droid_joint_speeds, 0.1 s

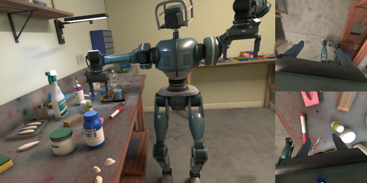R joints 89 75 -78 101 91 -101 19, 420 -415 114, 0 -1 -100, 13 -99 1, 72. L joints -23 138 37 99 134 -87 33, 416 274 270, 0 0 -100, 0 -100 0, 110. Torso joints 387. Base. Camera 1269 13 392, -93 -23 -29, -21 97 -10

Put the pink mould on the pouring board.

[-0.10, -0.71, -0.01, -0.81, -0.20, 0.09, -0.12, 0.35, -0.01, 0.00, 0.00, -0.01, 0.00, 0.00, 0.00, 0.00, 0.000, 0.000, 0.000, 0.00]
